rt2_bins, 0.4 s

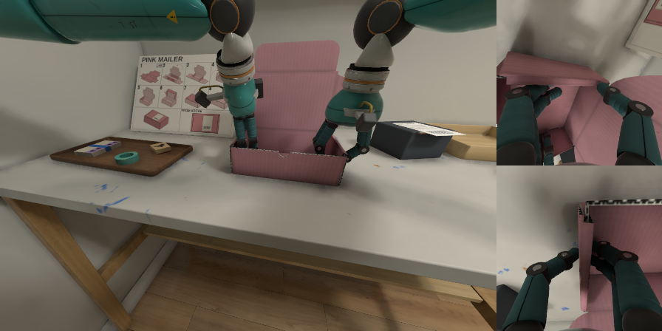R 549 -99 826, 14 1 -99, -1 100 1, 3, tips 0 -6 143, 12 14 145, -12 14 145. L 573 103 866, 52 0 -86, 82 27 50, 52, tips 0 36 145, 12 -33 146, -12 -34 147. Base. Head 12 28. Camera 191 19 988, 86 18 -47, 21 -98 0

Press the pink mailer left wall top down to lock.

0 128 128 128 128 128 128 255 128 127 129 128 127 127 128 127 127 128 128 123 128 134 127 152 128 128 128 128 128 128 128 128 128 128 128 128 128 128
